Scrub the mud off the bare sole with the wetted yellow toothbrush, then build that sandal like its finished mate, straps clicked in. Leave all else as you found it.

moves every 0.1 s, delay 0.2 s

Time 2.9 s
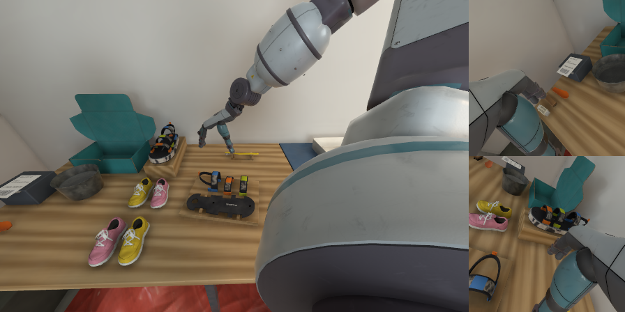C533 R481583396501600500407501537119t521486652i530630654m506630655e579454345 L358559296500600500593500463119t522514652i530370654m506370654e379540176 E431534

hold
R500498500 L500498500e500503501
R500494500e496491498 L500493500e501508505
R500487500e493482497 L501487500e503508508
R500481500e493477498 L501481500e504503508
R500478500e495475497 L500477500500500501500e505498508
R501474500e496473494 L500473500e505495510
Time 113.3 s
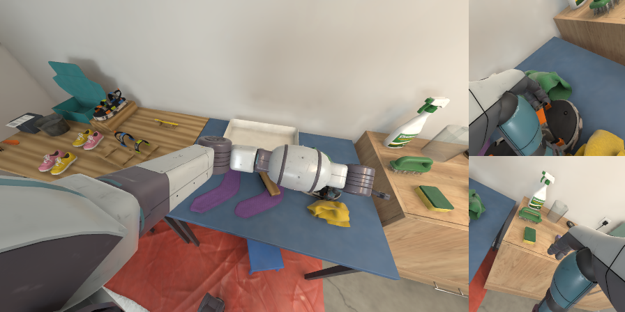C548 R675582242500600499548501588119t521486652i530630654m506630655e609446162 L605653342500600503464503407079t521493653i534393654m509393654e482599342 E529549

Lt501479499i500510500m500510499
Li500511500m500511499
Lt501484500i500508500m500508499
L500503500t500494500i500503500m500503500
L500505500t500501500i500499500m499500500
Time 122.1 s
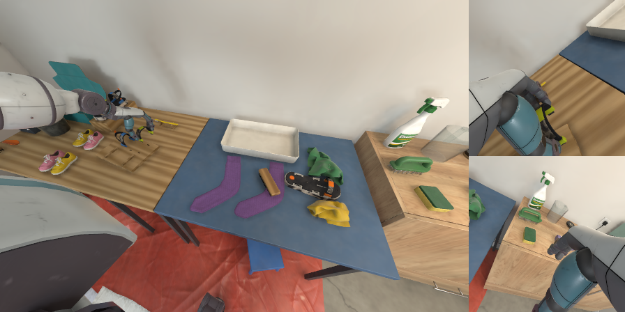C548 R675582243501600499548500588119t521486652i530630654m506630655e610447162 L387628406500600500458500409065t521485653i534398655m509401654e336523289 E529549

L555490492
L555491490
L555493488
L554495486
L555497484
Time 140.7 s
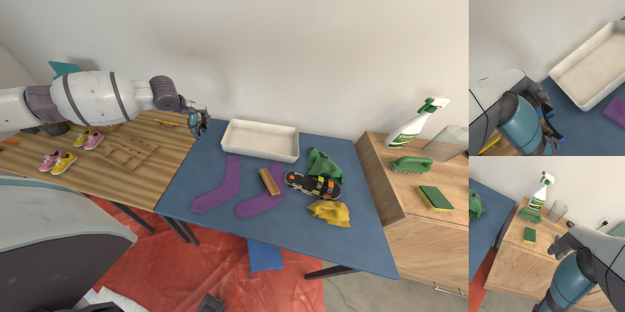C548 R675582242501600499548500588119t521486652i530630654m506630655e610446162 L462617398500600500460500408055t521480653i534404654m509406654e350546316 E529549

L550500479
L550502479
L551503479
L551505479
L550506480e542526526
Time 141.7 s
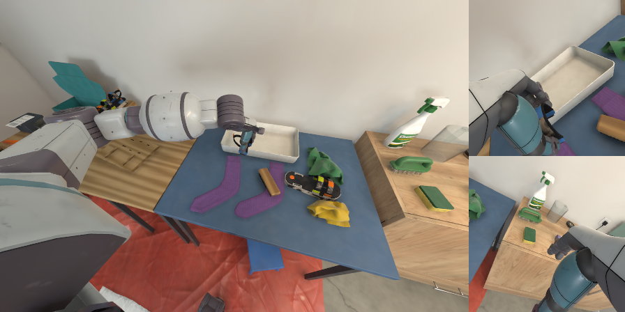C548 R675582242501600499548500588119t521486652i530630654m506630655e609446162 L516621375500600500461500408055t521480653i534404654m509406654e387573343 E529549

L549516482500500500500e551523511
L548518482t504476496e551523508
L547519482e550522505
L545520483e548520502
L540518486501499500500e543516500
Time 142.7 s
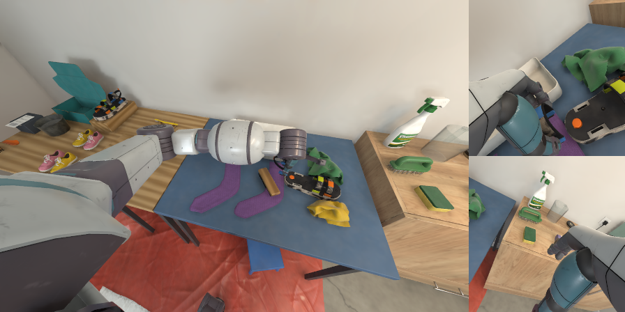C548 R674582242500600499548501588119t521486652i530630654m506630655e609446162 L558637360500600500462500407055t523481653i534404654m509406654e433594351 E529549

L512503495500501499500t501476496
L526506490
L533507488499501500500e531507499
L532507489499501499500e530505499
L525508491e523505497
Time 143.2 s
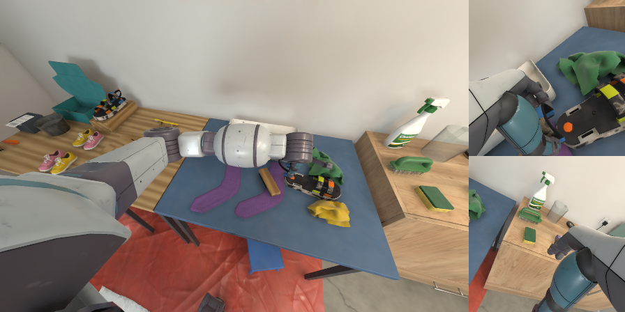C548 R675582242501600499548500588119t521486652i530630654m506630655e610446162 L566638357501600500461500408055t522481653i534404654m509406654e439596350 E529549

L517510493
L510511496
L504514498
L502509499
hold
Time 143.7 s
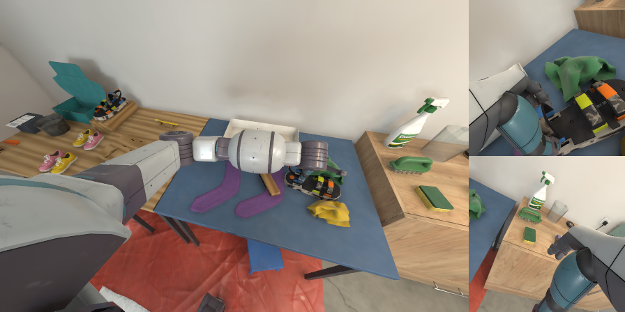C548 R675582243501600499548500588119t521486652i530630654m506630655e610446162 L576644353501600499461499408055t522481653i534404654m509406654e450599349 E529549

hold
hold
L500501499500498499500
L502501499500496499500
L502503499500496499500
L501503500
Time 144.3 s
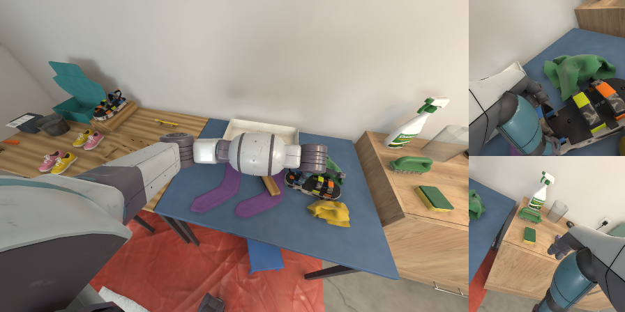C548 R675582243501600499548500588119t521486652i530630654m506630655e610447162 L576646353503600499462500407055t522481653i534404654m509406654e450600348 E529549

L500504500
L500504501
L500504500
L500503500
hold
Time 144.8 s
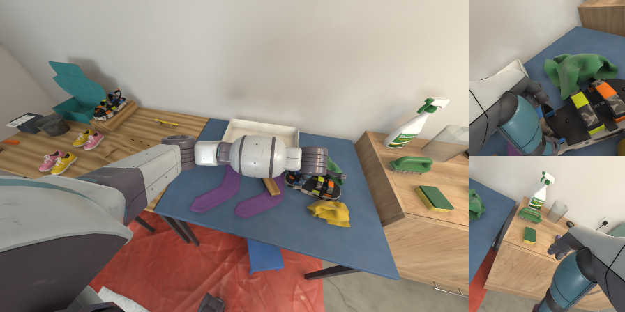C548 R675582243501600499548500588119t521486652i530630654m506630655e610447162 L577647353503600499465500406055t521481653i534404654m509406654e451602347 E529549

hold
hold
L500502500t504464492i498519497m499517495
L500505500t505457488i497523495m499521493
L500508500t505455487i497525495m499522493
L499512500t505454487
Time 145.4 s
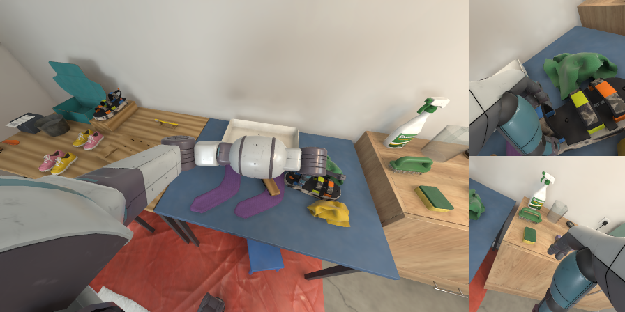C548 R675582243501600499548500588119t521486652i530630654m506630655e610447162 L577648353503600499465500406055t521480653i534405654m509406654e451602346 E529549

L499517500e499503499
L499521500
L499524500
L499527500
hold
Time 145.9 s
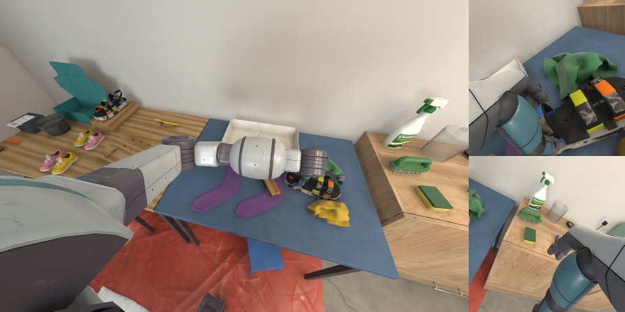C548 R675582243501600499548500588119t521486652i530630654m506630655e610447163 L578649354504600500465501406054t521480653i533405654m508406654e452603347 E529549

L499527501
hold
hold
L499516500t504457488i498523495m500521494
L499506500t504462491i499520497m500518496
L499500500t503466493i499519497m500517496
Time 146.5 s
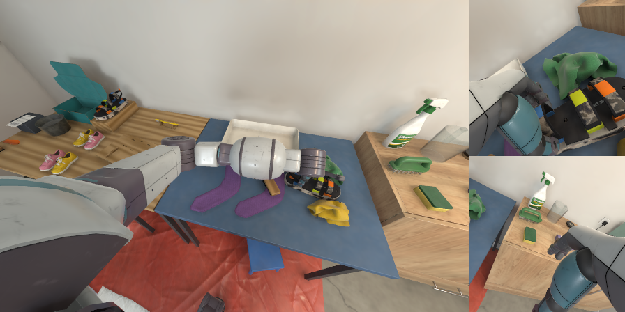C548 R675582243501600499548500588119t521486652i530630654m506630655e611447163 L578649354504600500465501406054t521480653i533405654m508406654e452603347 E529549

L499496500t503468493i499518497m500516496
L500495500t502470494i498517497m500515496
L500496500500501500500t502471494i498516497m499514496
Lt502472495i498515497
Lt503473495m500513496
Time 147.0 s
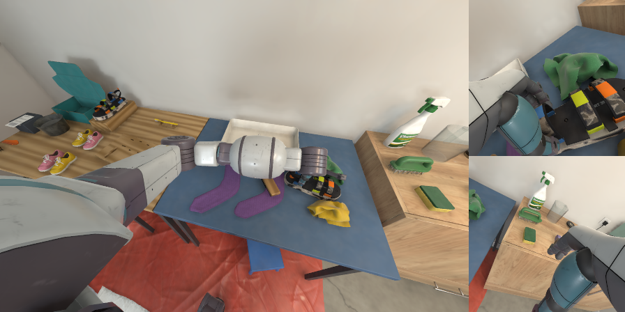C548 R675581242501600499548500588119t521486652i530630654m506630655e609446162 L577647353503600499465500406055t521480653i534405655m509406655e451602346 E529549

L500500500t503475496i499514498m500512497
L500501500t501487499i499506500m500506499
L500504500t500499500i500499500m499500500e500498501
L500504499t500500499m500499500
Lt500500499i500499500m500499500
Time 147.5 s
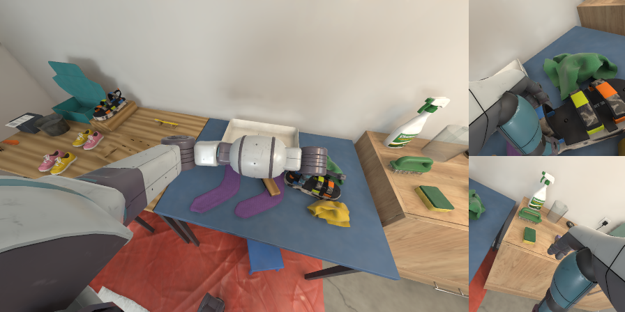C548 R675581242501600499548500588119t521486652i530630654m506630655e609446161 L577648353503600499464500407056t521481653i534404655m509406655e451602346 E529549

L500489500t501500500m500499500
L500472500t500501500i500499500m500498500
L500461500t500505501i500495500m500495500
L498462499t500507501i500492500m500492500e504484509
L494464500t501506500i500493500m500493500e500483510
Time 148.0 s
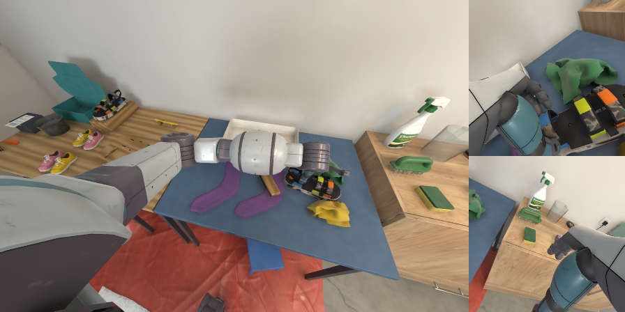C548 R675581242501600499548500588119t521486652i530630654m506630655e609446161 L577640353503600499464501407060t521483653i534402655m508403655e451600348 E529549

L487465500t501502500i500497500e494484509
L477468500e484486507
L467468499e474486507
L459470499e467486506
L457472499e464486504
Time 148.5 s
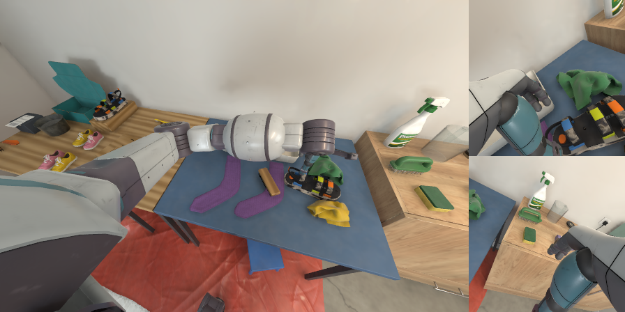C548 R675582242500600499548500588119t521486652i530630654m506630655e609446161 L569622353503600499464501407074t521490653i534395655m509395655e448592352 E529549

L461475499e467486503
L467479499
L478487500
L491494501
hold
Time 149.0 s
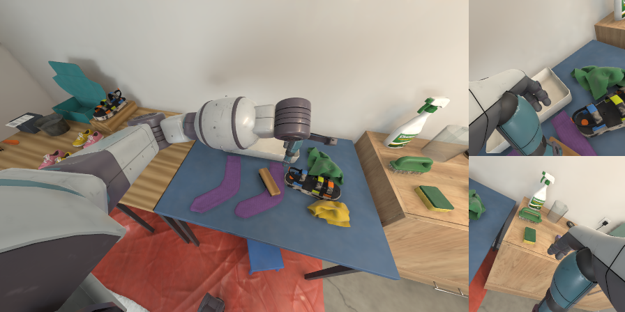C548 R675581242500600499548500588119t521486652i530630654m506630655e610446162 L550608352504600500464501407074t521490653i534395655m509395655e431585354 E529549

hold
hold
hold
hold
hold
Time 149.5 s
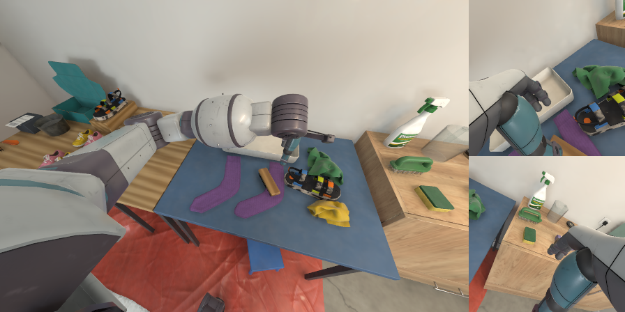C548 R675581242501600499548500588119t521486652i530630654m506630655e609446162 L548607352503600499464500407074t521490653i534395655m509395655e429584354 E529549

hold
hold
hold
hold
hold
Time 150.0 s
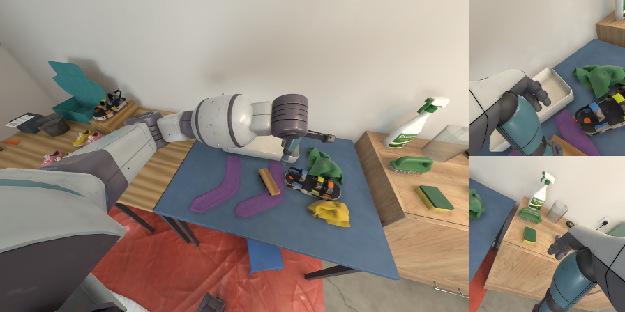C548 R675581242501600499548500588119t521486652i530630654m506630655e609446162 L548607352503600499464500407074t521490653i534395655m509395655e429584354 E529549

hold
hold
hold
hold
hold
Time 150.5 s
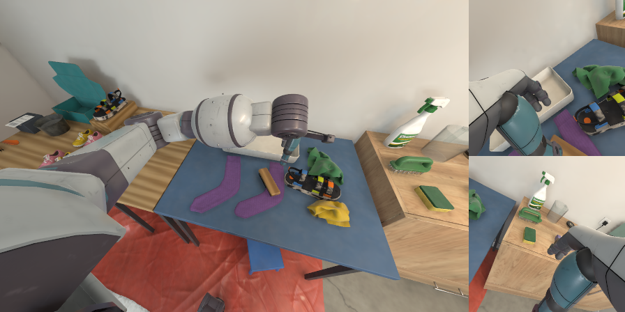C548 R675581242501600499548500588119t521486652i530630654m506630655e609446162 L548607352503600499464500407074t521490653i534395655m509395655e429584354 E529549

done
